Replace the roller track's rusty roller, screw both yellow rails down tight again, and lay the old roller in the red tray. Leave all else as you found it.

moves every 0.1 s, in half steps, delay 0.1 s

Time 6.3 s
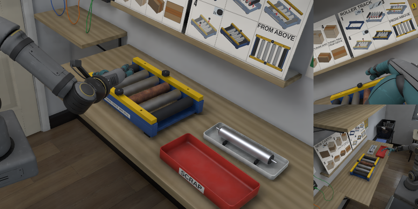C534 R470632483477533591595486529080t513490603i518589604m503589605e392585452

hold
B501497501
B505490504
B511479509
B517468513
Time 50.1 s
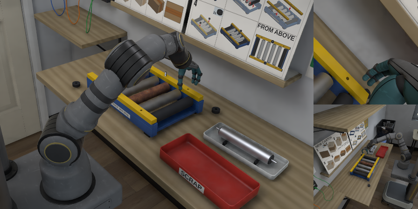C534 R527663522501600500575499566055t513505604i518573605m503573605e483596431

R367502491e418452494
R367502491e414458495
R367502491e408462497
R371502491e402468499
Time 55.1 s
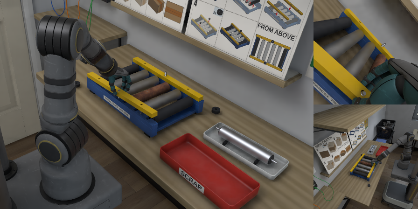C534 R472671518498600502575500566019t513524604i517555605m503556604e449584431

hold
R502498498
hold
hold
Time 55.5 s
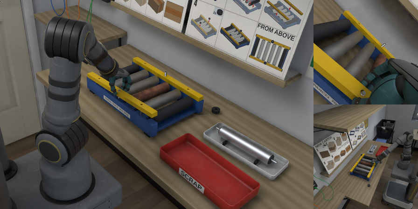C534 R472671518495600505575500566019t513524604i517555605m503556604e454584429

hold
R504500500504494504500
R506500500508492508500
R506498500511500509500
R504498498508514508500
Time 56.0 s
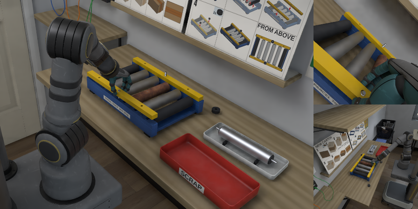C534 R472671518494600507574500567019t513524604i517555605m503556604e456584428

R502498498506512504500
R500498500502502502500
R502498500502494502500
hold
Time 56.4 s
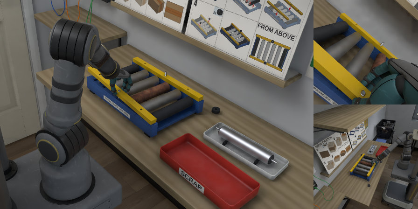C534 R472671518491599511576500564019t513524604i517555605m503556604e458585427

hold
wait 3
R502500500
hold
hold
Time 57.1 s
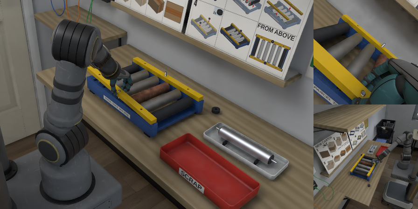C534 R472671518490599511575500566019t513524604i517555605m503556604e458585426

hold
R502500502494500494500
R502500502489500491500t501517495
R500498502485500489500
R500498502487500489500
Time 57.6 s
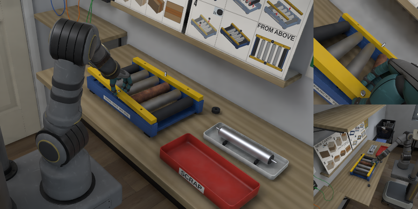C534 R472672518493599509575500566019t513524604i517555605m503556604e456584428

hold
hold
hold
hold
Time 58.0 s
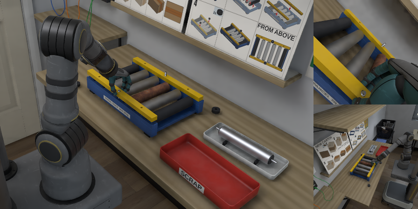C534 R472672518498600503575500566019t513524604i517555605m503556604e451584431

R502476500
R498454496
R475442479498500500500
R452452457496500498500
